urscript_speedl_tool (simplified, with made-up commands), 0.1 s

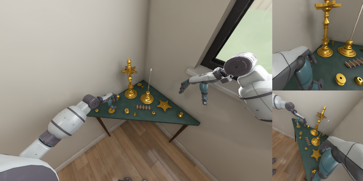R 338 453 360, 4 97 -24, -59 21 78, 119, tips 21 -14 152, 30 130 154, 6 130 154. L -182 729 497, 47 88 -2, -6 1 -100, 40, tips 22 -16 146, 22 -99 147, 8 -54 93. Base. Head 6 48. Camera 805, 0 74 67, 100 0 0

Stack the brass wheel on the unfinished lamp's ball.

right: speedl(in_tool([0.000, 0.000, 0.000, 0.00, 0.00, 0.00]), a=5)
right: rq_move(0)
right: set_thumb([0.000, 0.000, 0.000])
right: set_index([0.000, 0.000, 0.000])
right: set_middle([0.000, 0.000, 0.000])
left: speedl(in_tool([-0.084, 0.040, -0.033, 0.00, 0.00, 0.00]), a=5)
left: rq_move(169)
left: set_thumb([0.000, 0.000, 0.000])
left: set_index([0.000, 0.000, 0.000])
left: set_middle([0.000, 0.000, 0.000])
set_base([0.000, 0.000, 0.00])
set_head([0.00, 0.00])
